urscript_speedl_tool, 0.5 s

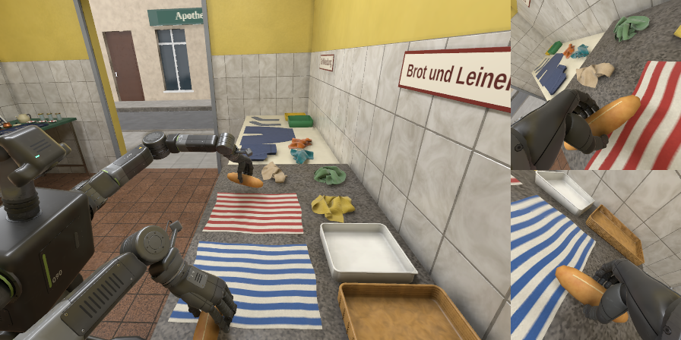R -113 518 381, 0 100 0, 100 0 -8, 48, tips 16 15 124, 21 78 125, 4 78 126, -12 77 121, -28 90 109. L -62 513 1057, 0 100 0, -53 0 -85, 48, tips 15 -15 124, 21 -78 125, 4 -77 125, -12 -77 121, -28 -90 109. Base. Camera 604, -1 41 91, 100 3 0

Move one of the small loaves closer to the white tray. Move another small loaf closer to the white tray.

speedl(in_tool([0.115, 0.006, -0.002, -0.01, 0.00, -0.01]), a=5) # right
rq_move(167) # right
set_thumb([0.000, 0.000, 0.000]) # right
set_index([0.000, 0.000, 0.000]) # right
set_middle([0.000, 0.000, 0.000]) # right
set_ring([0.000, 0.000, 0.000]) # right
set_little([0.000, 0.000, 0.000]) # right
speedl(in_tool([0.034, 0.068, -0.003, 0.00, -0.01, 0.61]), a=5) # left
rq_move(165) # left
set_thumb([0.000, 0.000, 0.000]) # left
set_index([0.000, 0.000, 0.000]) # left
set_middle([0.000, 0.000, 0.000]) # left
set_ring([0.000, 0.000, 0.000]) # left
set_little([0.000, 0.000, 0.000]) # left
set_base([0.000, 0.000, 0.000])
